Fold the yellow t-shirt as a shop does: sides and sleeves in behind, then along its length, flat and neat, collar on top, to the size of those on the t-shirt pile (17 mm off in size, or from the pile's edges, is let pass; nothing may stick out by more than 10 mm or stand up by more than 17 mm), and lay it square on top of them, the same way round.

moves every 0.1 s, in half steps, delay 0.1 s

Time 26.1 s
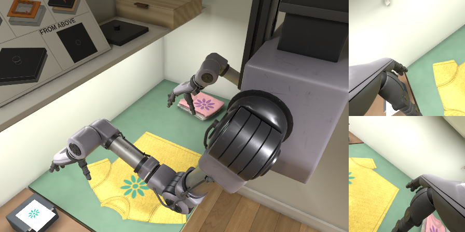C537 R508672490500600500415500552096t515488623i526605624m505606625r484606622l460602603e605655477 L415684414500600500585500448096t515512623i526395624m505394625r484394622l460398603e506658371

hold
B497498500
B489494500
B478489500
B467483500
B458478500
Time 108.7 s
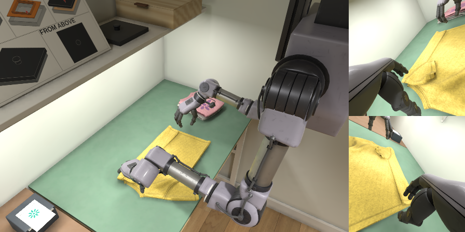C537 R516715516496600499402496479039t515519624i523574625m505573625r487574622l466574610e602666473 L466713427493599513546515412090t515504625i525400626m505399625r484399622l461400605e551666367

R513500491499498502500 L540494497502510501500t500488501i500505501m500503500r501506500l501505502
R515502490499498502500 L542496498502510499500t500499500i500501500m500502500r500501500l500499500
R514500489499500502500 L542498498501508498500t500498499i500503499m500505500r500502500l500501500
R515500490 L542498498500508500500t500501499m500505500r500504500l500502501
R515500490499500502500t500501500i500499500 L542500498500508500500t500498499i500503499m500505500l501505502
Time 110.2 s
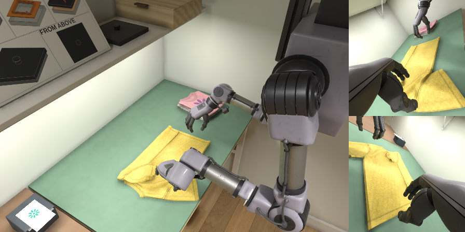C537 R529716506493600498403493478038t515520624i523573625m505573625r487573622l466574610e616667463 L502712426496599514528514405056t515489624i524419625m505417625r486417622l465418609e581665362

R522510483t500506499i500497499m500499499 L546514499496504499500t500496500i500505500m500505500r500505500l501504500
R521510485t500501500i500499500m500499500l500499500 L544516499494504498500t500496500i500505500m500505500r500505500l501504500
R519510485t500504500i500498500m500499500 L542516500494504498500t500496500i500505500m500505500r500505500l501504500
R517510486501500498500t500498501i500501501m500500501 L535516500494502498500t500496500i500504500m500505500r500505500l501504500
R516512488m500499500 L531518501494502498500t500496500i500503500m500505500r500505500l501504500
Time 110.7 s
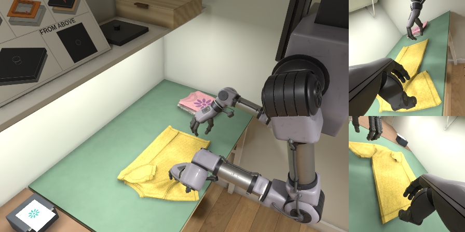C537 R535718502494600499403494478033t515524624i523571625m505573625r487573622l467573610e621667458 L513716425498600509526509404042t515483624i523426625m505424625r487425622l466425609e592662368

R511514491t500498500m500499500 L525520499494502498500t500496500i500502500m500504500
R509518490501500498500 L519522499494500498500t500498500m500501500
R509520492499500496500i500499500 L515524500494500498500t500492498i500505499m500502499
R506524493499500496500 L515528500494500498500t500498500i500501500m500501500
R503524497501500496500r500499500l500499500 L510528501494500498500t500496500i500501500m500502500
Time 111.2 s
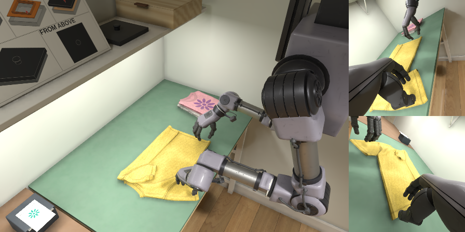C537 R538723500496600499402496478035t515522624i523572626m505572625r487573622l467573610e622666456 L519723425499600504525504403031t515476624i522431625m505429625r487428622l467427609e596661372

R503522497501500496500 L506526500t500502501i500498501m500500501
R501518498 L502522501496500499500
R500516500 L500518500m500499500
R500514500501500498500 L499512502
R500510500 L498508499
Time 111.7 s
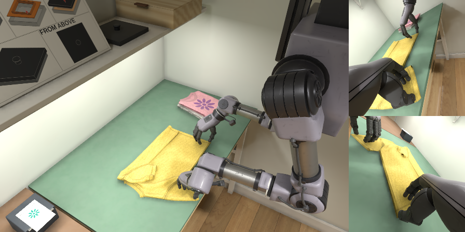C537 R538728500498600499402498478035t515522624i523571626m505572625r487572622l467572610e622666456 L520728425500600501525501403034t515477624i523429626m505429625r487428622l467427609e596661374

R498506499 L498506499
R500504500t500501500 L500504500
hold
Ri500501499
R500504500 Lt500501500
Li500499500
Lt499501500
Rt500504499r500497500l501497500 Lt499499500i500501500m500501500r500502500l500501500
Rt500510499i500496500m500498500r500495500l501495500 Lt500498500r500504500l501504500
Rt501518496i499492499m500496499 Lt500493499i500504500r501506500l501506500
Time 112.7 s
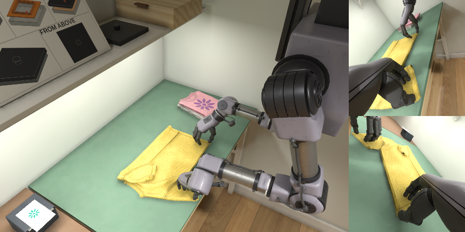C537 R538729500499600499402499478035t515522624i523572625m505571625r487571622l467572610e621666456 L519729425500600501525501403034t515478624i523429625m505429625r487428622l467428609e595662373

Rt501521495i499490499m500494499 Lt501487497i499507498m500503499
R501504498i499492498m500494498r500497500l501497500 Lt501486497i499508498m500504499r500504500l501504500
Rt501507498m500495499r500496500l501497500 L502504499t501487496i499508498m500505499r500503500
Rt500499501i500498500m500497500r500495500l501496500 Lt501493498l501502500
Rt499493503i500501501m500499501 Lt500498500i500502500r500502500l501502500
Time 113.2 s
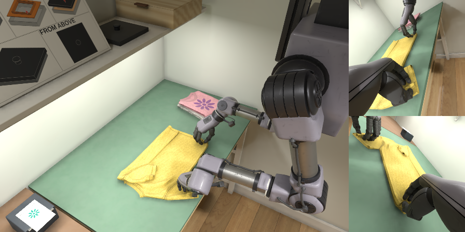C537 R538730499499600499402499478005t516543619i522561623m505564623r488564622l468565610e621667456 L519729425500600501525501403012t516462621i522438624m505433624r488436622l468435609e595662373

Rt499494503i500501501m500499501l501497500 Lt500499500i500502500m500503500r500502500l501503500
Rr500498500 Lt500500501r500502500
Rt500501500i500499500m500497500r500498500l500498500 Lt500494498i500504499m500504499r500502500l500502500
Rt500503499i500498500r500498500l500498500 Li500504499m500504499r500502500l500502500
Rt501507498i500496499m500496499r500498500 Lt501489496i499507498m500505499r500502500
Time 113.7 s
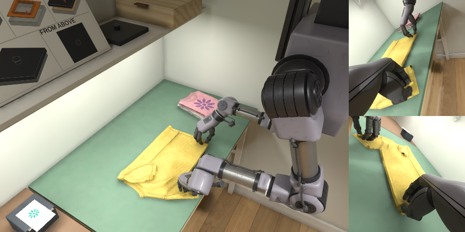C537 R538729499499600499402499478009t516538622i522561624m505563624r488560621l469561610e621666456 L519729425500600501525501403005t516458620i522441623m505436624r488438622l469438609e596662373

Rt501510497i500494499m500496499 L500500500r500502500l500502500
Rt502514495i499492498m500494499l500499500 Lt502487495i499509497m500505499r500502500
Rt502515493i499491497m500494498r500498500l500498500 Lt502486494i499510497m500504499r500502500l500502500
Rt502515493i499489496m500493498r500498500l501498500 Lt502485493i499511496m500504499r500503500l500502500
Rt502516493r500498500l501498500 Lt502485493i499512496m500504499l501503500
Ri499488496m500494498r500498500 Lm500504499r500503500
Rt502516492i499487496m500493498r500498500l500498500 Lt503485493i499513496m500504499
